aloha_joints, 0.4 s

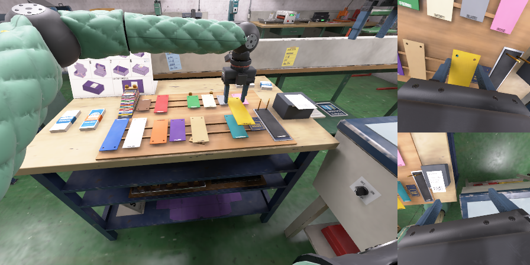R joints 0 113 14 92 114 -102 7, 599 -719 308, 0 0 -100, 0 -100 0, 110. L joints 107 0 -95 89 107 -86 80, 650 -296 96, -1 1 -100, -13 -99 -1, 57. Torso joints 472. Camera 142 -27 400, 74 -18 -65, -24 -97 0
[1.872, 0.000, -1.658, 1.558, 1.871, -1.494, 1.398, 0.52, 0.008, 1.969, 0.246, 1.599, 1.982, -1.788, 0.123, 1.00, 0.472]

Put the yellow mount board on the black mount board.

[1.867, -0.180, -1.652, 1.358, 1.877, -1.502, 1.381, 0.49, 0.009, 1.970, 0.247, 1.601, 1.983, -1.789, 0.125, 1.00, 0.472]
